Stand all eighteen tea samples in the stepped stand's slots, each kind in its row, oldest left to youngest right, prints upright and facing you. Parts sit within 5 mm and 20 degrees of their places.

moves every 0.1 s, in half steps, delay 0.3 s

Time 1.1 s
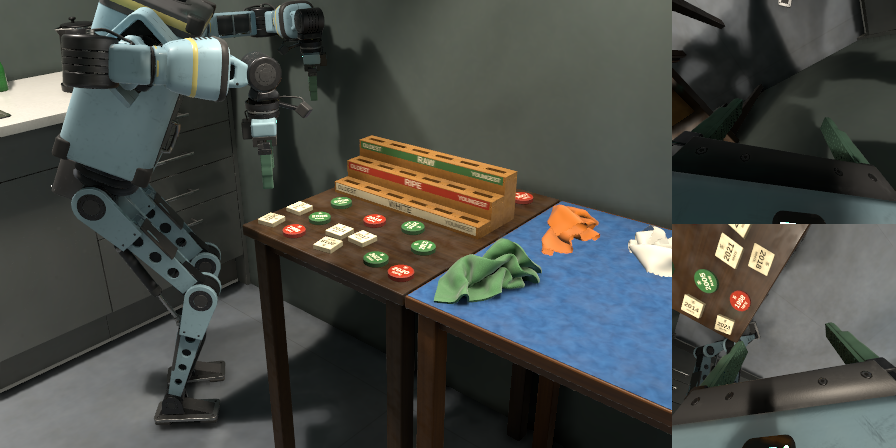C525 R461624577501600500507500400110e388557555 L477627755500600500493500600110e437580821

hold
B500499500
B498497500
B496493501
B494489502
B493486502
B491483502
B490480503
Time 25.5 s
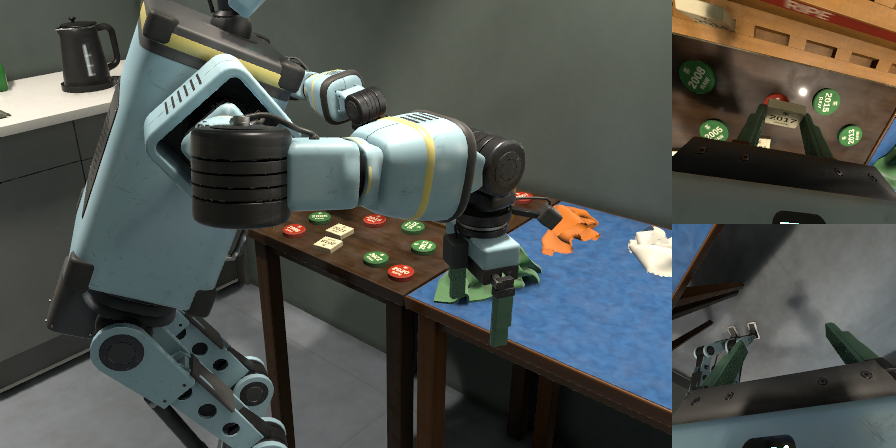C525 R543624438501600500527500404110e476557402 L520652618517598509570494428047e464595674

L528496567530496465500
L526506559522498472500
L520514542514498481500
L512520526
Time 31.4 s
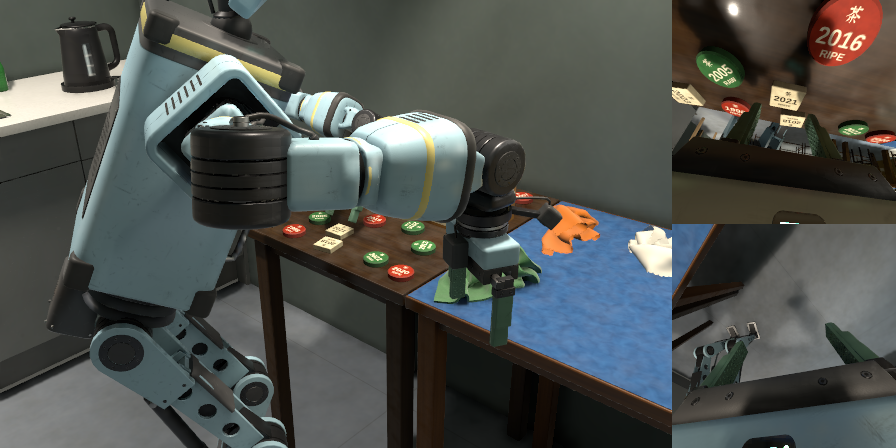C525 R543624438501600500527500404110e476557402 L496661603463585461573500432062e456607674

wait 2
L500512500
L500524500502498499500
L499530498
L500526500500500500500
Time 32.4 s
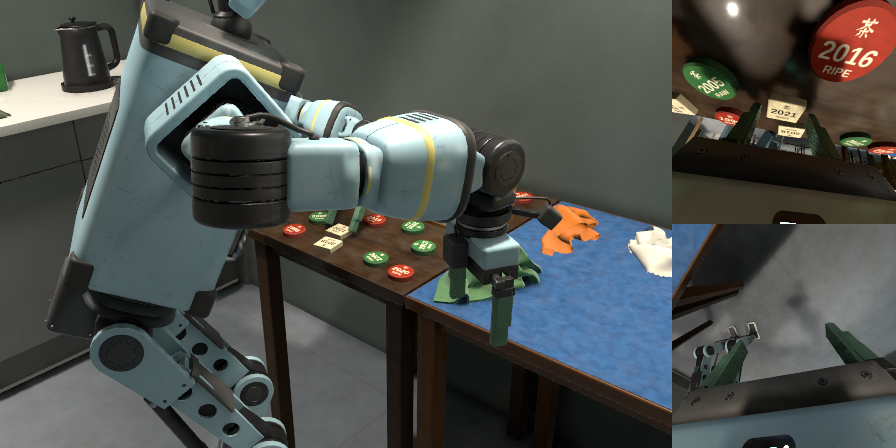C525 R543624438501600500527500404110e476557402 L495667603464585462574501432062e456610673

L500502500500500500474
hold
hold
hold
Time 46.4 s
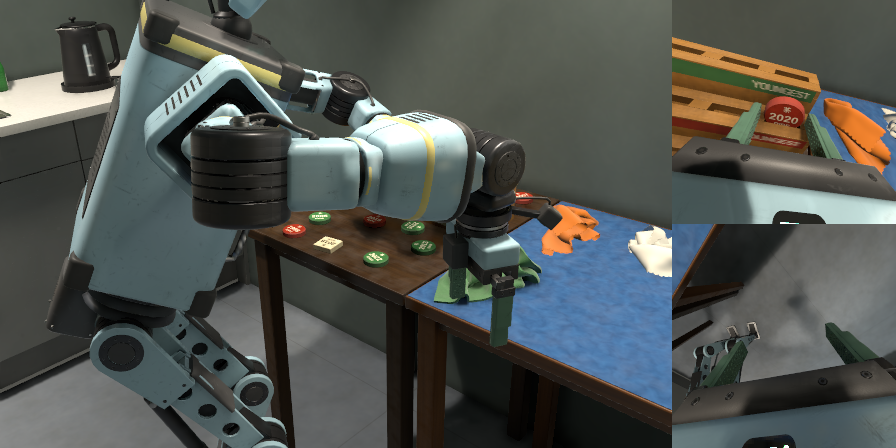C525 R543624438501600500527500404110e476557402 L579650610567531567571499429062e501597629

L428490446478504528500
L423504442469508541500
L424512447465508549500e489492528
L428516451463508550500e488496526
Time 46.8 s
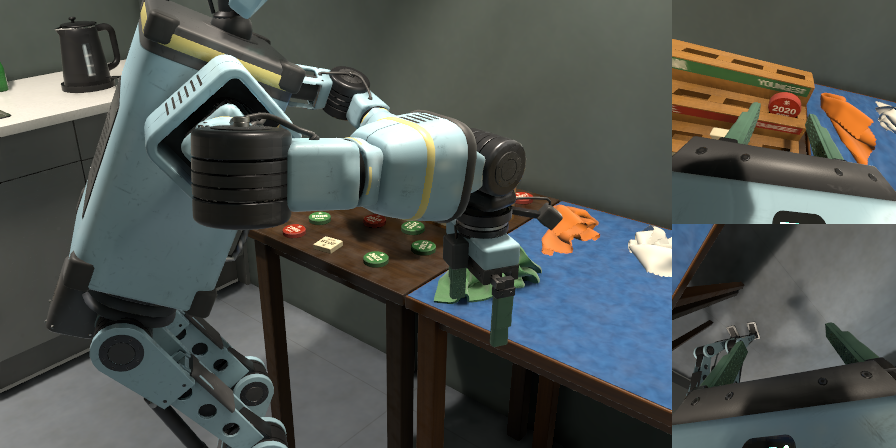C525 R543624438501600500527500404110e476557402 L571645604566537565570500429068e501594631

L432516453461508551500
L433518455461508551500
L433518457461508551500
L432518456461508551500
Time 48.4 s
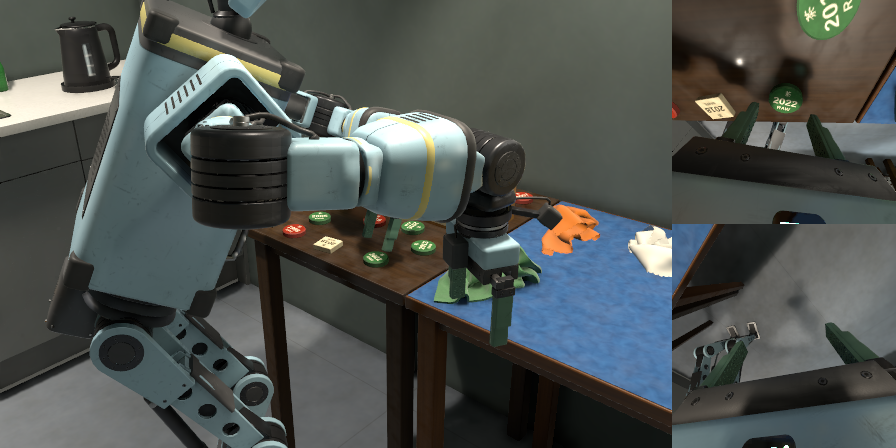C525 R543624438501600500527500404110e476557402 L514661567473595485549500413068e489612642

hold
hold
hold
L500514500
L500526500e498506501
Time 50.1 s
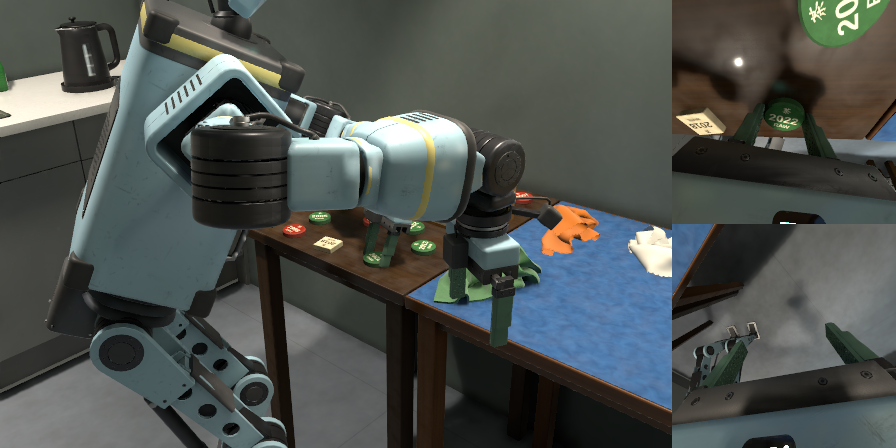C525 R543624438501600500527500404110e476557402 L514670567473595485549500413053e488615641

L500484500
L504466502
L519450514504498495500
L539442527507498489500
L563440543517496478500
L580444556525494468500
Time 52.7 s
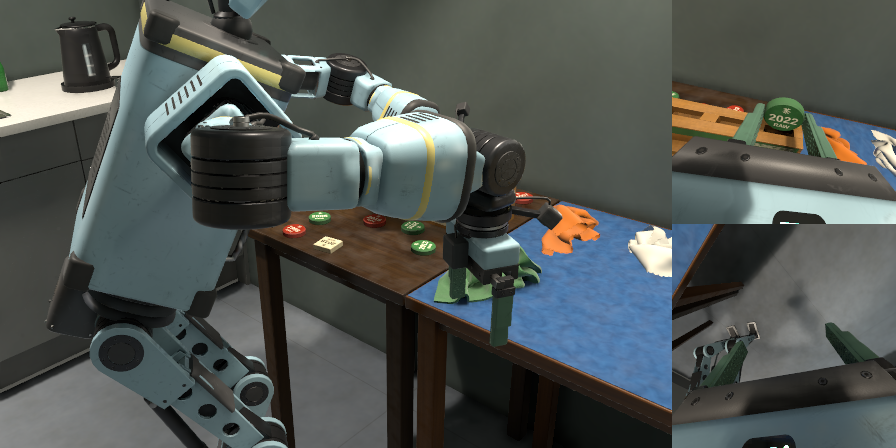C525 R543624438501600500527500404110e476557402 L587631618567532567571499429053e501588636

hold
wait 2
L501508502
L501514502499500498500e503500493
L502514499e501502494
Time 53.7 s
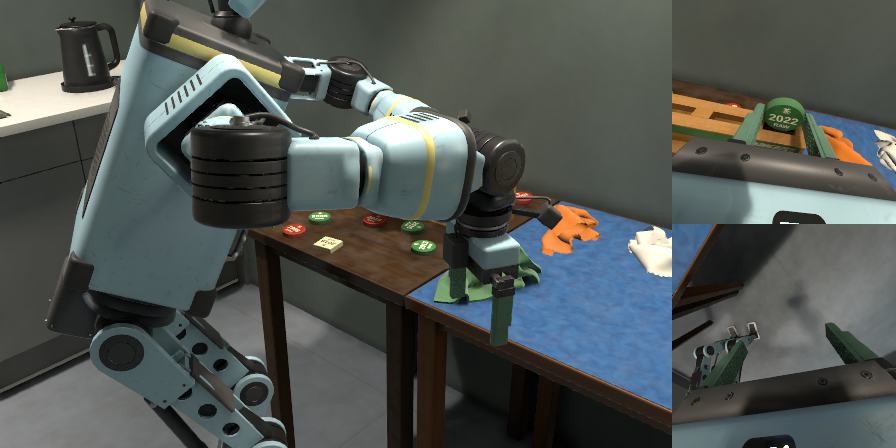C525 R543624438501600500527500404110e476557402 L588634619568531567571498429053e501589635

L500512500
L500506500
hold
hold
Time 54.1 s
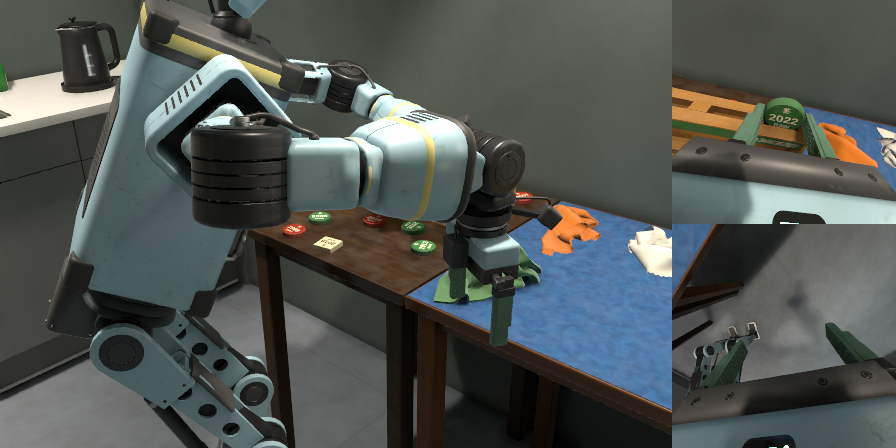C525 R543624438501600500527500404110e476557402 L588638619567531567571498429053e501591634

hold
L500500500500500500510
L500500500500500500509
hold
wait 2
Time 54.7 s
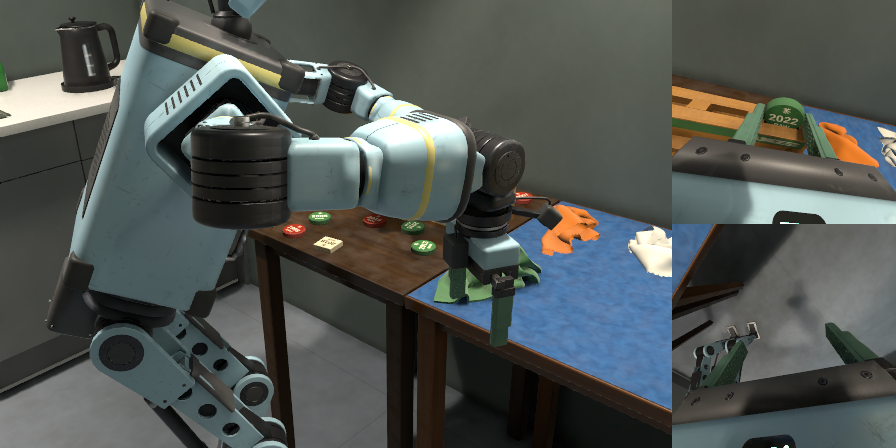C525 R543624438501600500527500404110e476557402 L588638619568531567571498429053e501592634

hold
L490490492
L480478484498500501500
L457476477494500506500
L432484479487498513506
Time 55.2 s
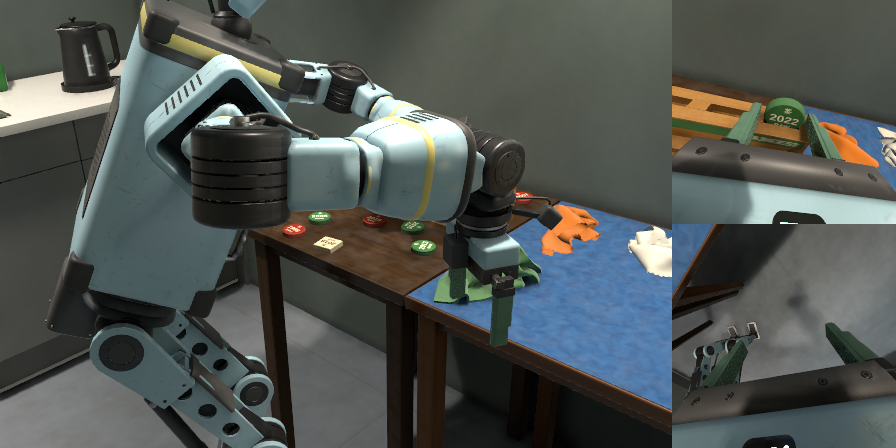C525 R543624438501600500527500404110e476557402 L588638619568531567571498429062e501592634

L413502486473498524500
L404518495462498534500e465490565
L407530500456498540500e461494565
L416532501456498542500
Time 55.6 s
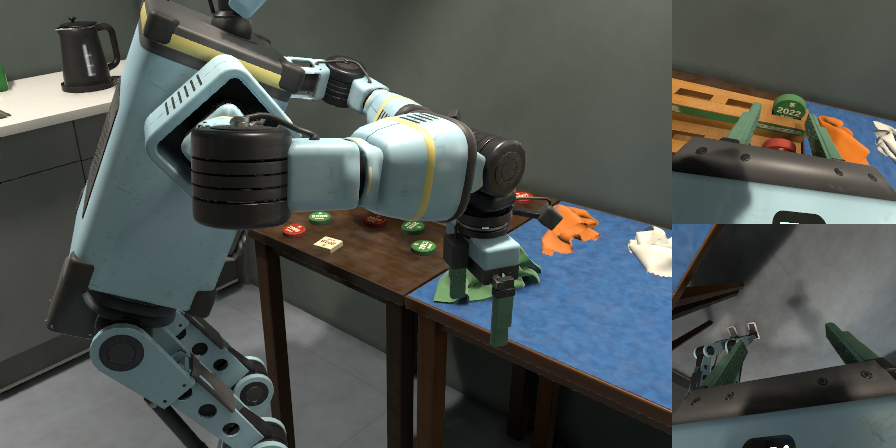C525 R543624438501600500527500404110e476557402 L579634615566537565571498430062e499589639

L421534503454498543500
L425532501452496544500
L425532501452496544500
L425530501451498543500
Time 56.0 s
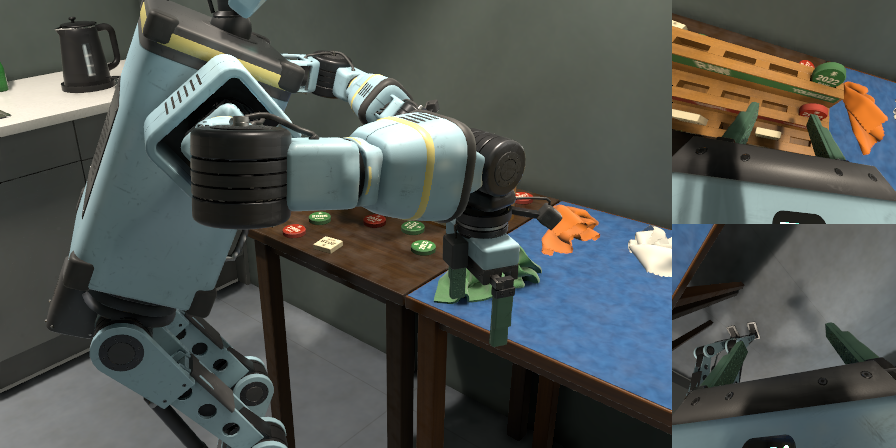C525 R543624438501600500527500404110e476557402 L560639615550571550572497431068e491588652

L425530501451498543500
L422532500451498543500
L417536500454496543500
L416538501456496540500
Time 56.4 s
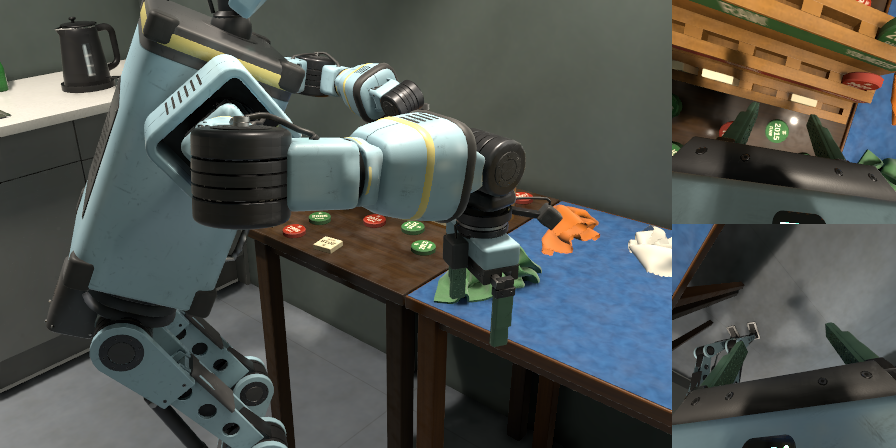C525 R543624438501600500527500404110e476557402 L543645615522595522574498433068e481591663

L423542502464498532500
L437544502475498523500
L459540502485500514500e474514512
L478534502493500507500
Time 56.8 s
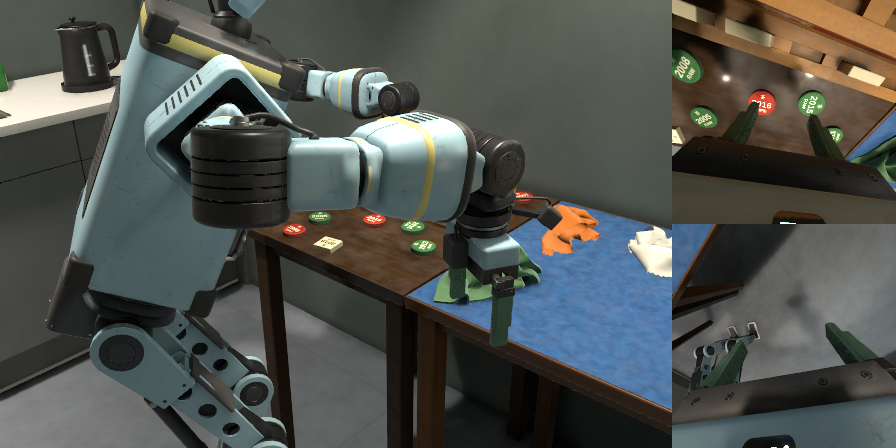C525 R543624438501600500527500404110e476557402 L526652615492599489576499435068e470596670

L491522501
L497512499
L500506500
hold
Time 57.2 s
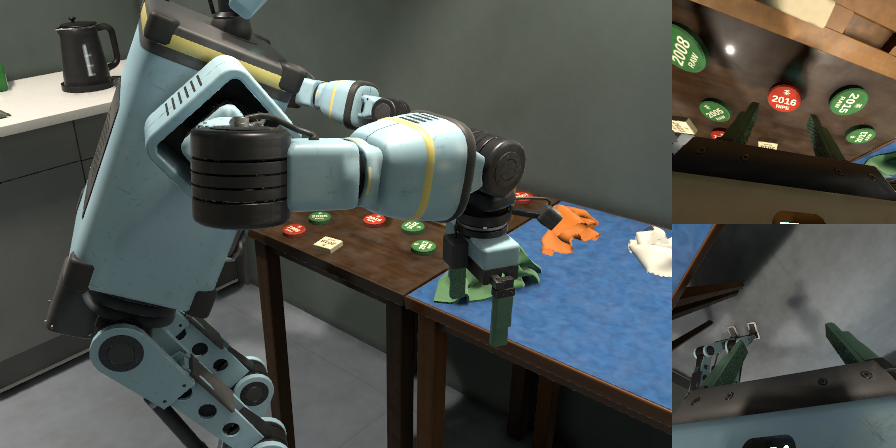C525 R543624438501600500527500404110e476558402 L516661616480595476577500436068e464600673

hold
hold
hold
L499512498
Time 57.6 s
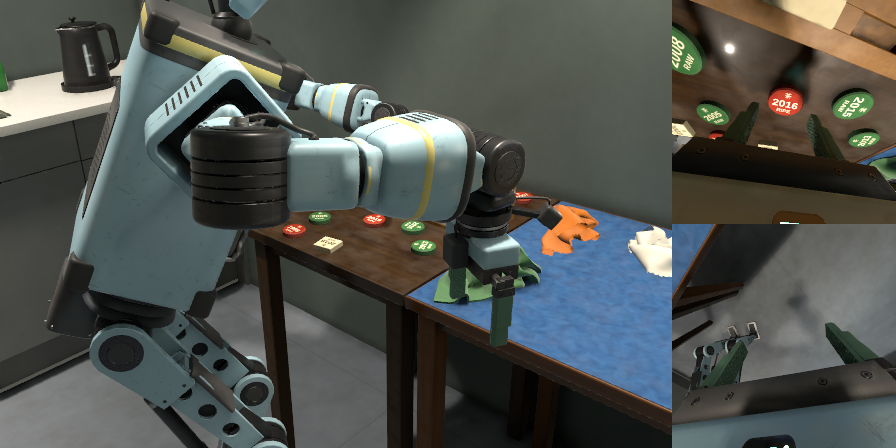C525 R543624438501600500527500404110e476557402 L516663616480595476577500436068e464601673

L499526498
L499530498
L500526500
L500520500
L500512500
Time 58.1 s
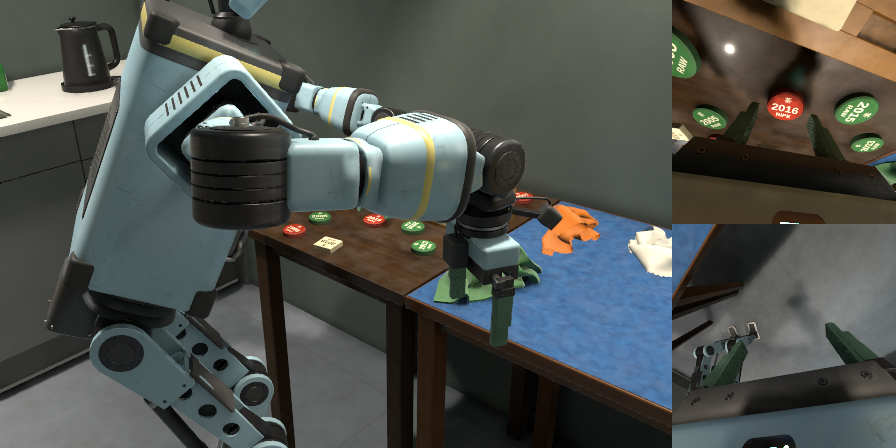C525 R543624438501600500527500404110e476557402 L516666615480595476577500436068e464602672

L500506500
hold
hold
L500500500500500500474
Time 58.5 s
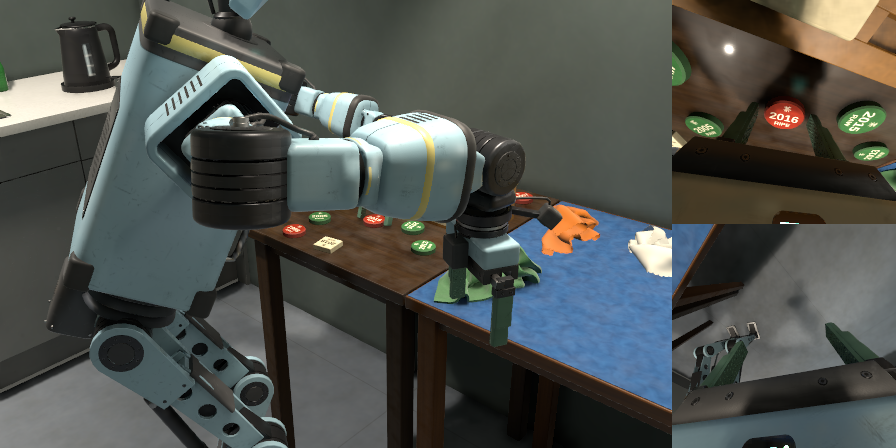C525 R543624438501600500527500404110e476557402 L516670615480595476577500436068e464604672

hold
hold
hold
hold
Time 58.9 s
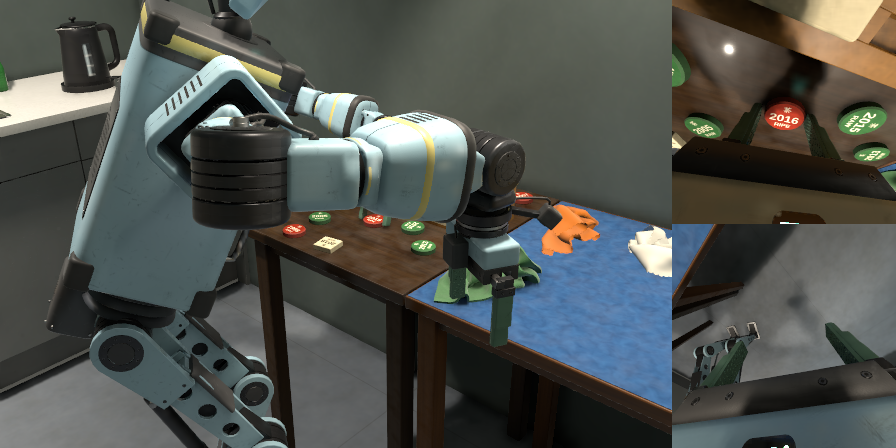C525 R543624438501600500527500404110e476557402 L516670615480595476577500436054e464604671

hold
L500486500
L504470500502500499500
L518452503509500492500
L534444505520502483500
L549448507531502473500
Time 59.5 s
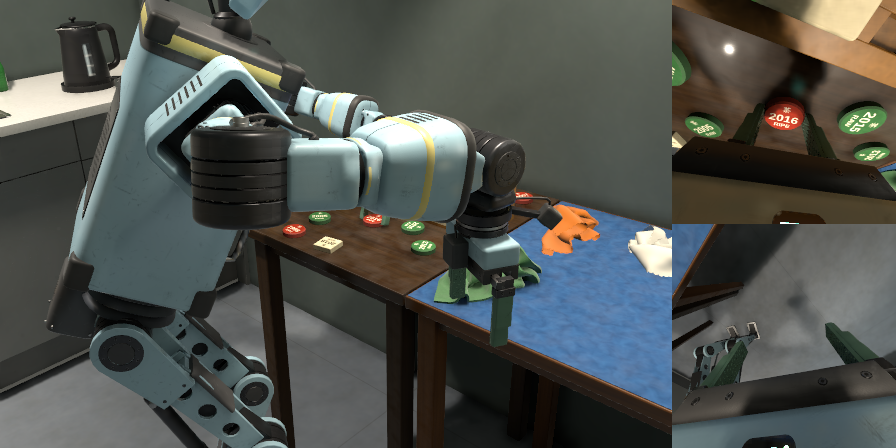C525 R543624438501600500527500404110e476557402 L516669615480595476577500436053e463604672

L556458510538502466500e535468487
L557466511543502463500
L556470510544502460500
L553474509544502460500
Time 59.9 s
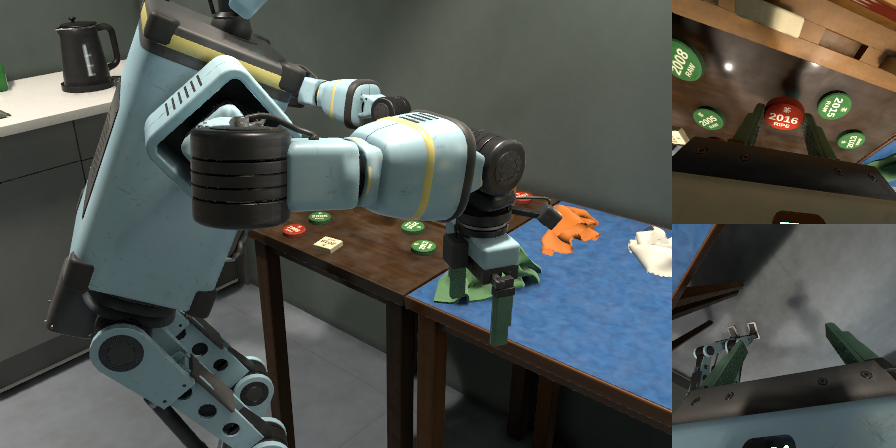C525 R543624438501600500527500404110e476557402 L522658616492599489576499435053e467599671

L553474509544504460500
L553474509545504462500
L553472509545502462500
L553472509544502460500
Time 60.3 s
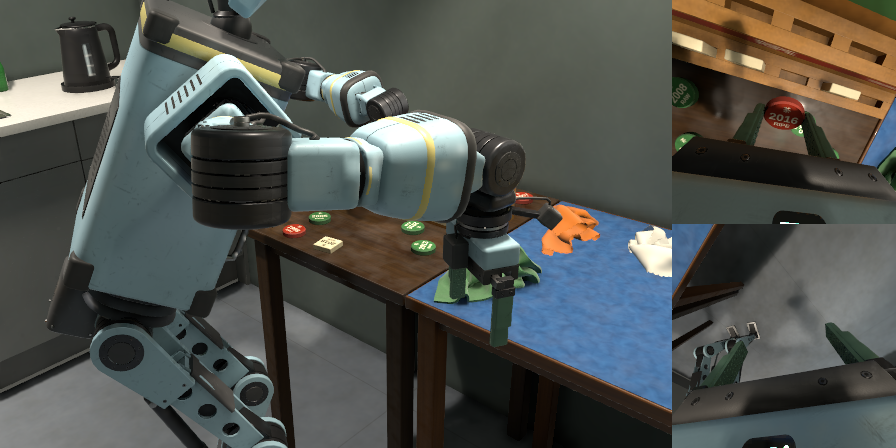C525 R543624438501600500527500404110e476557402 L534652618520596521575498434053e475594668

L555472508544502460500
L559472507544502460500
L561472506542504462500
L561482506536504468500e534498460
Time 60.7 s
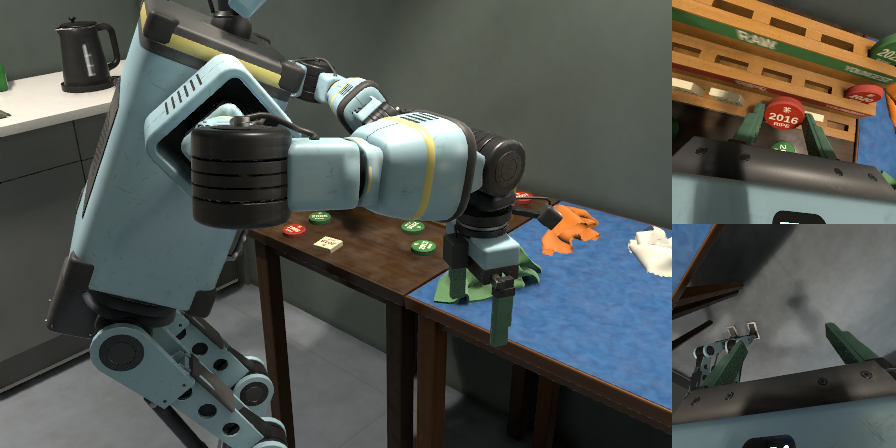C525 R543624438501600500527500404110e476557402 L546646620546575548573499432053e482594661

L556494507529502475500
L542508506518500484500
L523516507507500493500
L510516505503502498500
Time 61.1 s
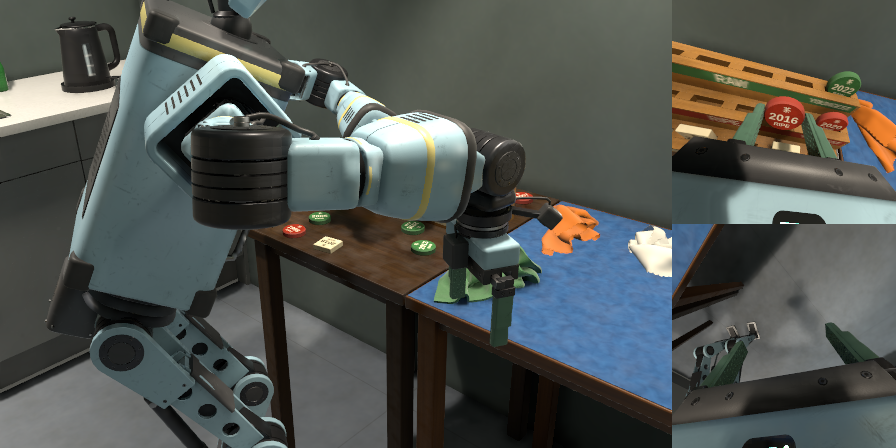C525 R543624438501600500527500404110e476557402 L559641622564542564571499430053e490594652

L505512504
L503506501500500500500
hold
hold
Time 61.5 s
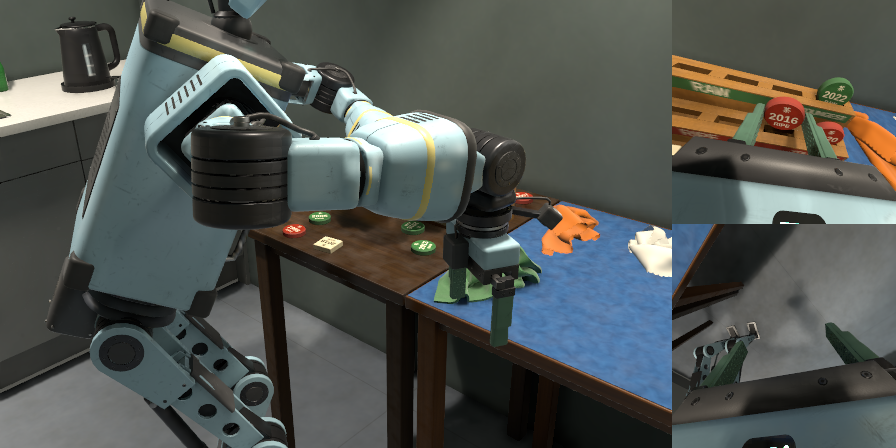C525 R543624438501600500527500404110e476557402 L565643623567531567571500429053e492596648

hold
hold
L500506500
L500512500
L500514500
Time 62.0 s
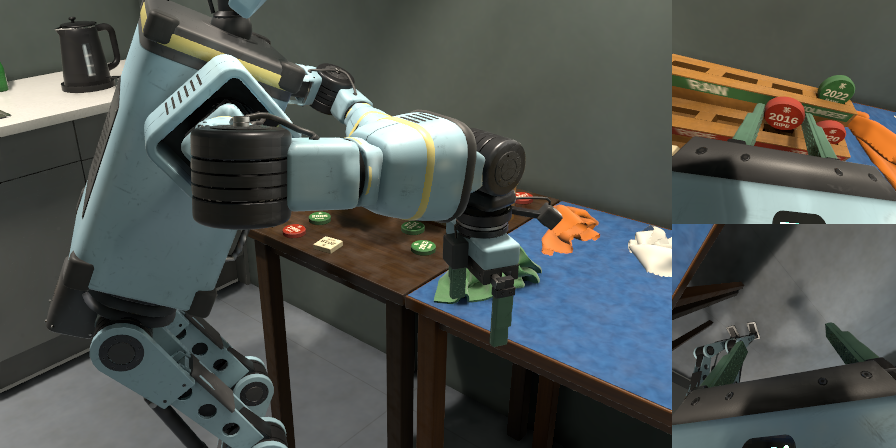C525 R543624438501600500527500404110e476557402 L566644623567531567571500429053e493596648

L500512500
L499514498
L499514498
L500516500
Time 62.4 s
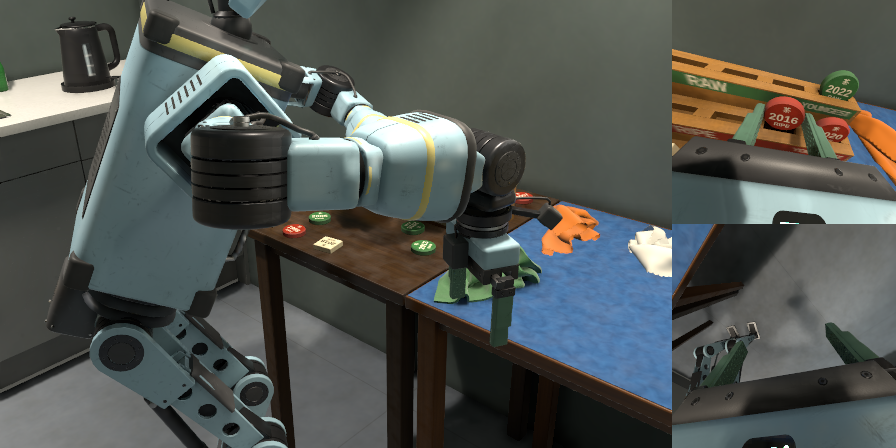C525 R543624438501600500527500404110e476557402 L566646623567531567571500429053e492597647

L500514500
hold
hold
hold
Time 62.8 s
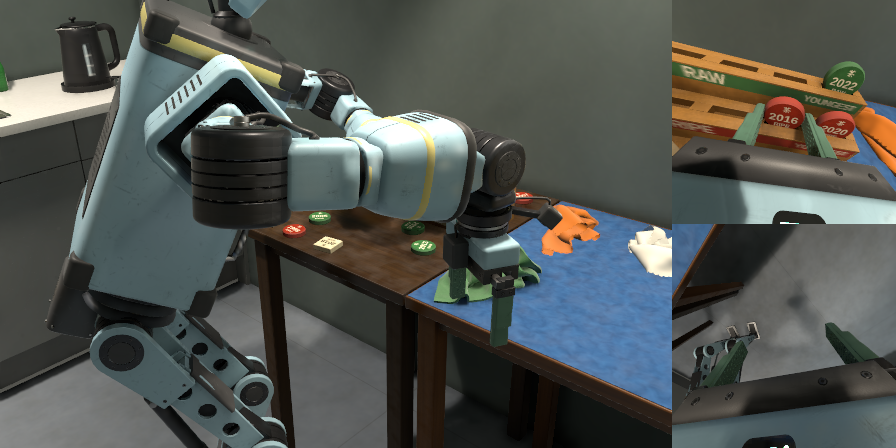C525 R543624438501600500527500404110e476557402 L566649623567531567571500429053e492599646

L500500500500500500510
L500500500500500500509
hold
hold
hold
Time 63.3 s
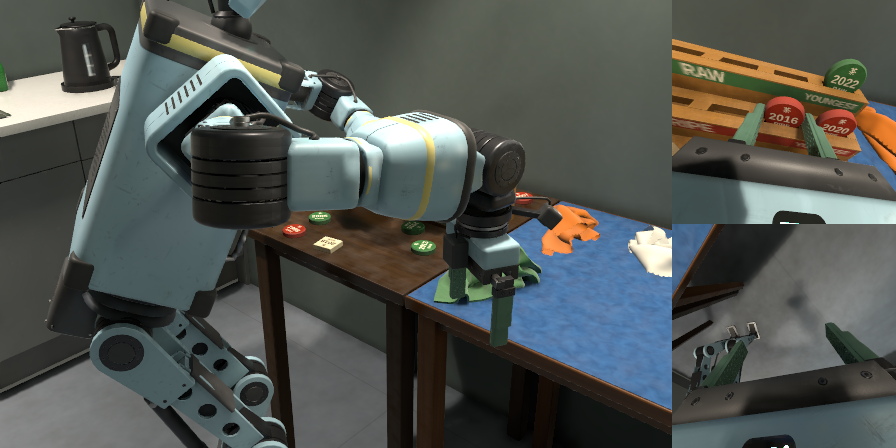C525 R543624438501600500527500404110e476557402 L566650623567531567571500429053e492600646

hold
L490488492
L483474487
L478450495498496501500
L475432513494492502506
L476420544485484502500e480452546
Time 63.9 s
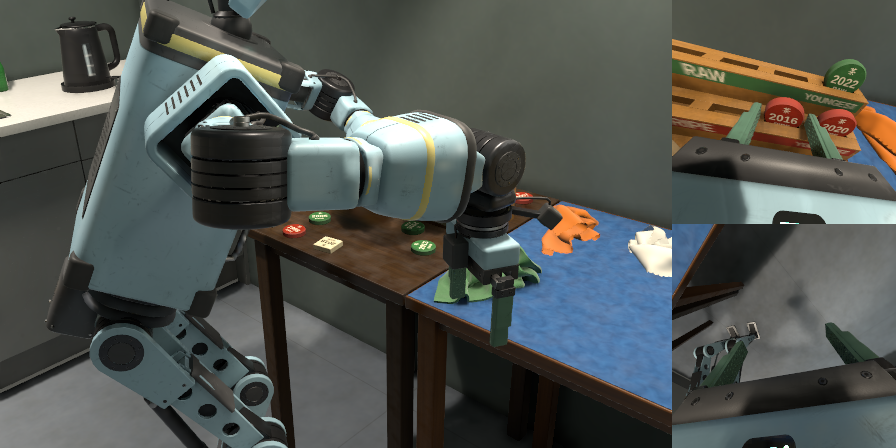C525 R543624438501600500527500404110e476557402 L565649622567531567571500429062e492599646

L478420573477476505500e468448558
L482432592469470508500e461456558
L485452600465466508500
L486470601462462507500
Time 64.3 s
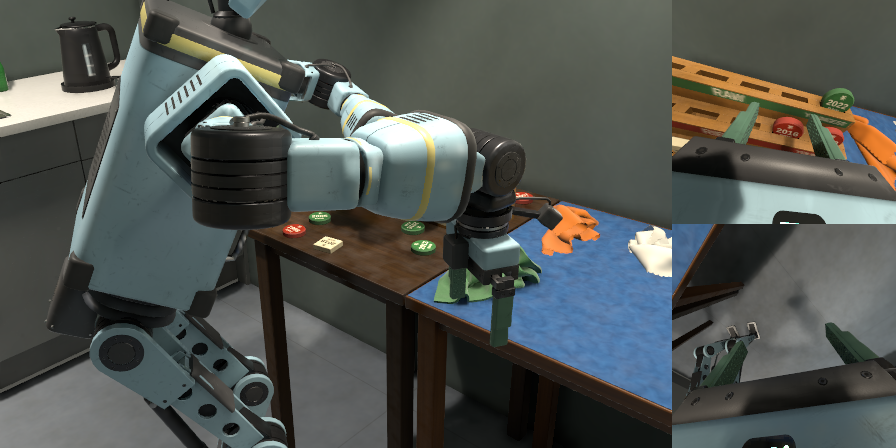C525 R543624438501600500527500404110e476557402 L560635626563536569575497434068e490592653

L488488600460460509500
L488506597459460510500
L489520595459458510500
L490536592460458509500
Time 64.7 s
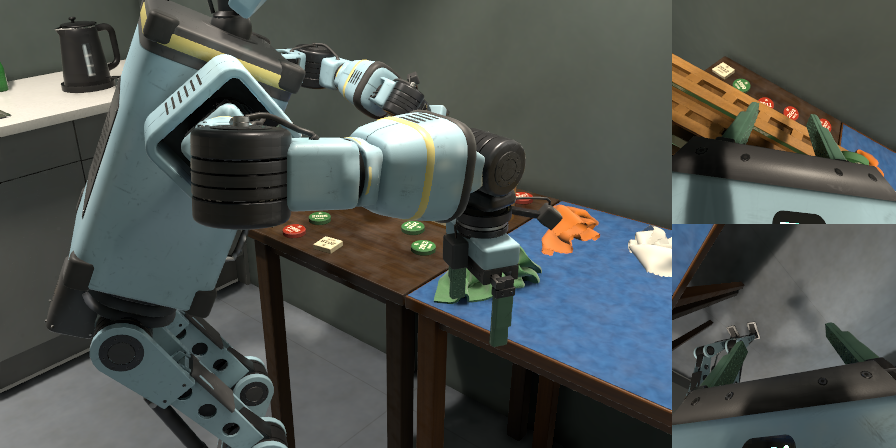C525 R543624438501600500527500404110e476557402 L557624646542557571589488456068e481585664

L491548586460460509500
L490560582460462509500
L492570576462462507500
L493582571468466506500
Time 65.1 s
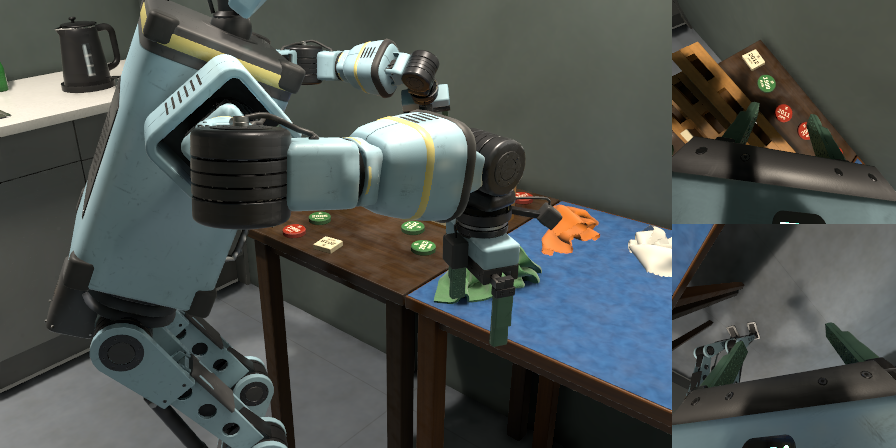C525 R543624438501600500527500404110e476557402 L555628667516579559599487490068e476586669

L493588564473472505500
L494584551479480504500
L496574538487488501500
L498558523494494502500
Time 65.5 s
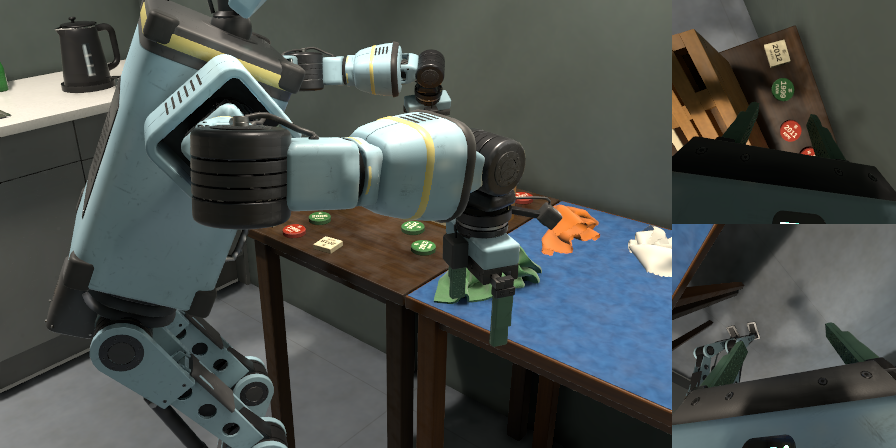C525 R543624438501600500527500404110e476557402 L553643684497593536598495521068e477590667

L499542513
L502526506502498499500
L500514504
L501506502500500500500
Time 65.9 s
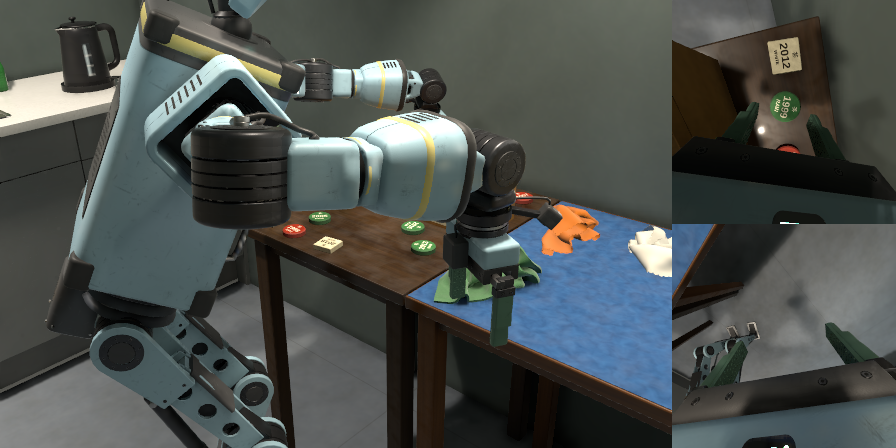C525 R543624438501600500527500404110e476557402 L552659692491597524595501532068e483595660

hold
hold
hold
hold
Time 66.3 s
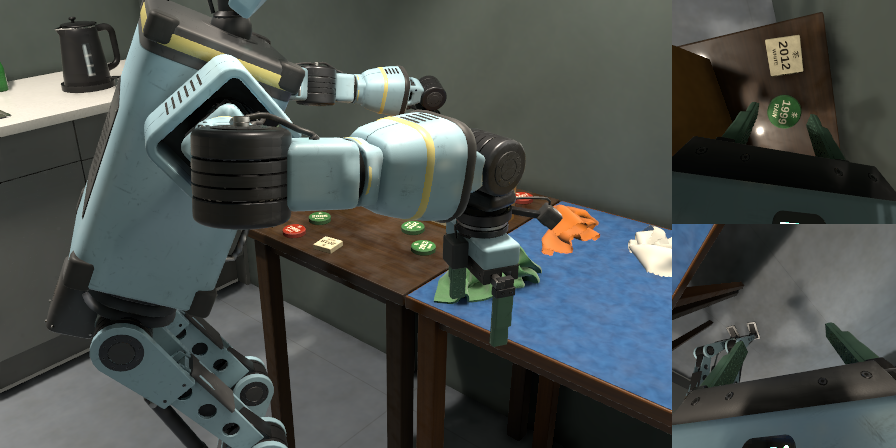C525 R543624438501600500527500404110e476557402 L552663693491597524594501533068e484597658

L503512501502500499500
L504526500
L503532498
L503526501
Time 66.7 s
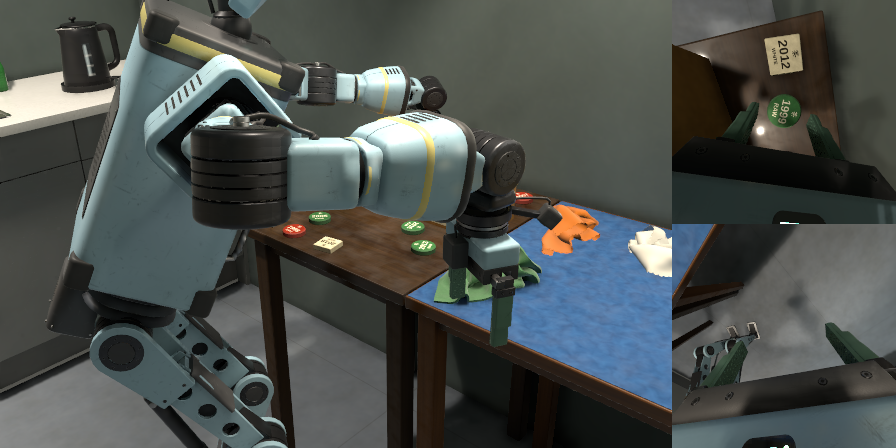C525 R543624438501600500527500404110e476557402 L552663693491597524594501533068e484596658

L500518500
L500512500
L500506500
hold
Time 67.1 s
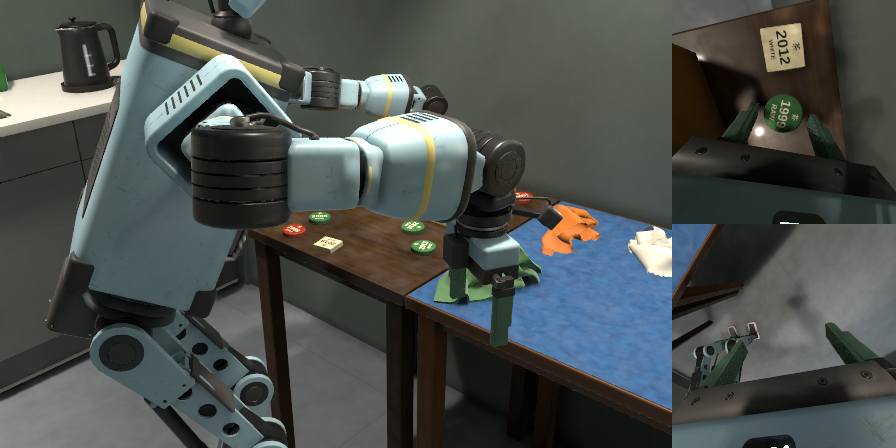C525 R543624438501600500527500404110e476557402 L553669693491597525594500533068e487599654

L500502500
L500502500500500500474
hold
hold
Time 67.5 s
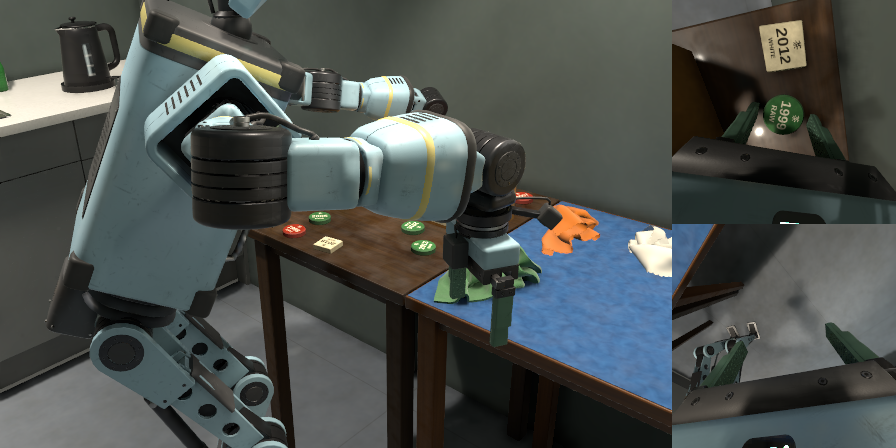C525 R543624438501600500527500404110e476557402 L553670693491597525594500533068e487599653

hold
hold
hold
hold
